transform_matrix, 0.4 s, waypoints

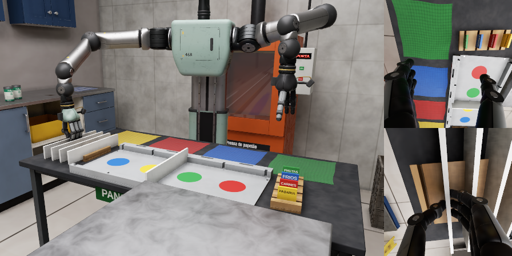R 457 -534 55, 0 6 -100, 19 98 6, 2, tips 0 -10 144, 23 9 146, 0 9 146, -23 9 146. L 466 408 239, 1 -1 -100, 98 -20 1, 126, tips 0 76 145, 23 -74 147, 0 -74 147, -23 -74 147. Base. Camera 1622 367 460, -94 -25 -25, -26 96 1
right matrix: -0.982 0.189 0.001 0.457 0.189 0.980 0.061 -0.534 0.011 0.060 -0.998 0.055; gripper: 0.002; thumb: 0.000 -0.010 0.144; index: 0.023 0.009 0.146; middle: 0.000 0.009 0.146; ring: -0.023 0.009 0.146
left matrix: 0.205 0.979 0.006 0.466 0.979 -0.205 -0.006 0.408 -0.004 0.007 -1.000 0.239; gripper: 0.126; thumb: 0.000 0.076 0.145; index: 0.023 -0.074 0.147; middle: 0.000 -0.074 0.147; ring: -0.023 -0.074 0.147
base: 0.000 0.000 0.000

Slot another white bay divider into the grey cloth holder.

right matrix: -0.982 0.190 0.000 0.457 0.190 0.980 0.061 -0.534 0.012 0.059 -0.998 0.067; gripper: 0.000; thumb: 0.000 0.021 0.125; index: 0.023 -0.008 0.138; middle: 0.000 -0.010 0.137; ring: -0.023 -0.009 0.138
left matrix: 0.204 0.979 0.006 0.466 0.979 -0.204 -0.006 0.408 -0.005 0.007 -1.000 0.239
